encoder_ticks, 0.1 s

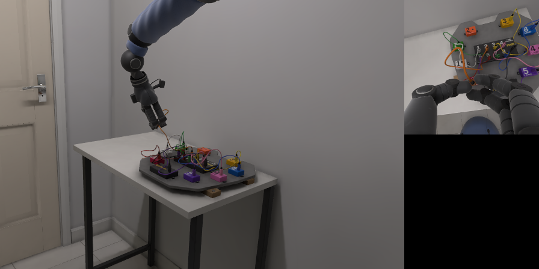R joints 83 66 -107 123 -61 -40 -93, 661 -411 1002, 42 -12 -90, -56 -81 -15, 0, tips 0 -11 158, 15 13 161, -15 1 156. Torso joints 913. Base. Camera -452 -1096 1335, 88 39 -27, 42 -91 6
2988,2799,831,3451,1355,1598,986,0,0,-11,158,15,13,161,-15,1,156,913,0,0,2048

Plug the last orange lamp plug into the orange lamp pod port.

2992,2777,845,3369,1396,1630,914,0,0,1,151,15,-4,151,-15,-3,154,913,0,0,2048
